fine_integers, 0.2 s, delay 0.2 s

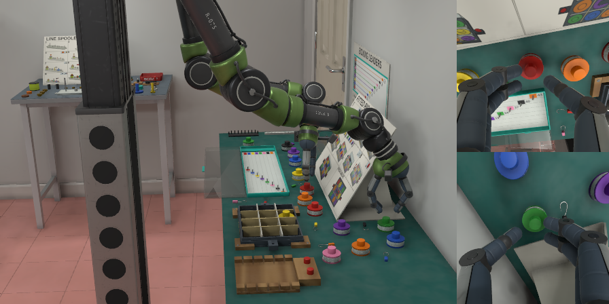R 617 -113 67, 0 0 -100, -97 26 0, 28, tips 0 -23 146, 12 22 147, -12 22 146. L 443 152 68, 0 0 -100, -26 -96 0, 28, tips 0 23 146, 12 -22 147, -12 -22 147. Base. Camera 173 -1568 721, 2 95 -32, 100 -3 -3
61712,-11282,6729,-19093,24919,-36,2819,0,-2320,14577,1151,2213,14696,-1152,2206,14643,44304,15212,6812,31135,-4169,-37,2793,0,2297,14556,1152,-2228,14696,-1151,-2185,14692,0,0,0

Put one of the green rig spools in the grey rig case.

61671,-11131,4909,-19067,24934,-19,2821,0,-2357,14569,1151,2224,14691,-1151,2217,14637,44306,15199,6811,31136,-4169,-42,2756,0,2268,14560,1152,-2239,14691,-1151,-2196,14687,0,6,5
